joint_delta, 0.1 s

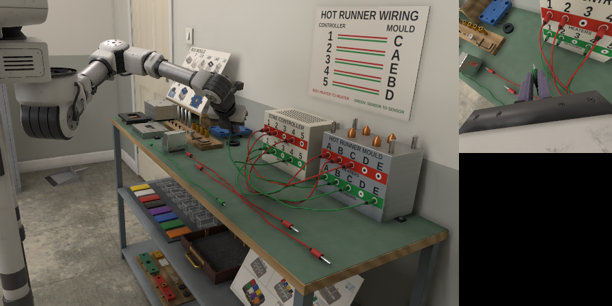R joints -55 108 93 118 120 90 -105, 786 72 162, 54 46 -70, 64 -77 -2, 11. Torso joints 633. Base. Camera 147 -995 505, 48 82 -32, 87 -50 3

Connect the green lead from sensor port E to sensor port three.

R491486503479528417595490 B500500500
